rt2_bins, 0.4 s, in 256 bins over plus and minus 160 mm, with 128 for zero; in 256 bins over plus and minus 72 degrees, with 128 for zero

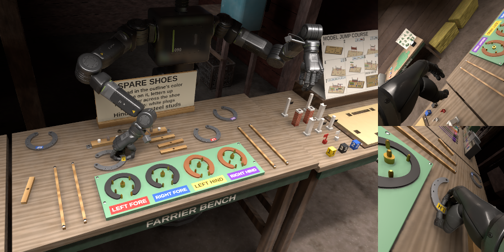R 404 -406 -3, 0 0 -100, -13 -99 0, 7, tips 19 31 107, 18 62 108, 6 44 65, -10 41 58, -21 41 53. L 521 362 303, 0 0 -100, -94 34 0, 34, tips 15 -22 125, 23 -71 125, 7 -72 126, -10 -40 66, -21 -39 60. Base. Camera 1401 -616 920, -72 37 -59, 40 91 7

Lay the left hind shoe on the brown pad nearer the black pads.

0 128 126 144 146 126 128 255 128 128 128 128 128 128 128 129 126 127 129 127 128 128 127 128 128 128 128 128 128 164 128 128 128 128 128 128 128 128 128 128 128 128 128 128 128 128 128 128
